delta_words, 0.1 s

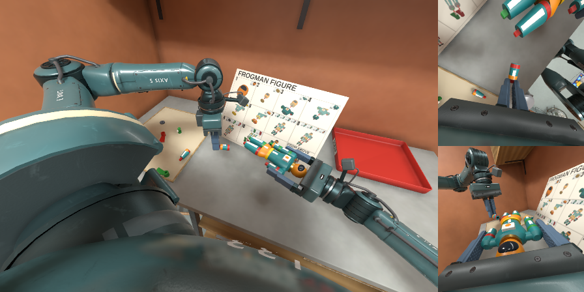R 179 370 324, -75 -6 66, 66 0 75, 102. L -9 360 380, 7 99 -8, -3 -8 -100, 7. Base. Head 47 44. Camera 525, 0 69 72, 100 0 0

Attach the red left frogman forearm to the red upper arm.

R up 1 tipaway 0 close 10 L right 45 up 9 near 18 tipaway 2 cw 21 tipright 3 close 7 B500500500
